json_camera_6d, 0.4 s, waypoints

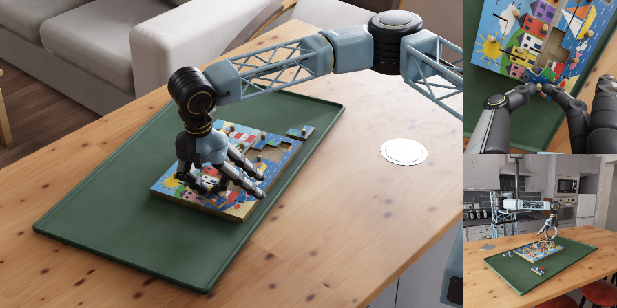R -50 75 1762, 11 73 68, 99 0 -16, 9, tips 0 -19 176, 30 115 165, 0 13 178, -30 119 162. Base. Camera 1160, -3 -81 -58
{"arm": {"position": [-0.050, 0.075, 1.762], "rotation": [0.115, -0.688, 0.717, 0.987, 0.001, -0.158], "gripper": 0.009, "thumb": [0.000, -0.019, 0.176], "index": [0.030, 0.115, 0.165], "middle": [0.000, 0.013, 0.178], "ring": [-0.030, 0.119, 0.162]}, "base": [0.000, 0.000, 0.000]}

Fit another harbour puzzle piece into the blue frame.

{"arm": {"position": [0.010, 0.033, 1.818], "rotation": [-0.456, -0.618, 0.640, 0.889, -0.336, 0.309], "gripper": 0.000, "thumb": [0.000, -0.017, 0.175], "index": [0.030, 0.119, 0.161], "middle": [0.000, 0.009, 0.177], "ring": [-0.030, 0.120, 0.161]}, "base": [0.000, 0.000, 0.000]}
